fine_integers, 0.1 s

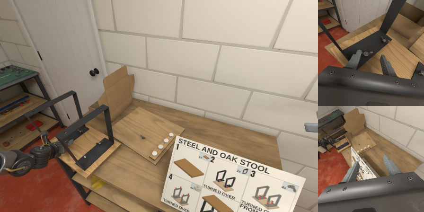R 481 -318 471, 58 58 -57, 71 -70 0, 70. L 589 623 58, 80 23 -55, 28 -96 1, 56. Base. Camera 134 15 729, 79 14 -60, 18 -98 0
48086,-31822,47129,-23162,-9662,-12101,6977,58911,62269,5838,-26254,-3865,-14211,5575,0,0,0

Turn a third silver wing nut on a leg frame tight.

48204,-31784,47091,-23168,-9661,-12090,6977,61669,63028,5775,-26257,-3913,-14176,5587,-1,0,-2
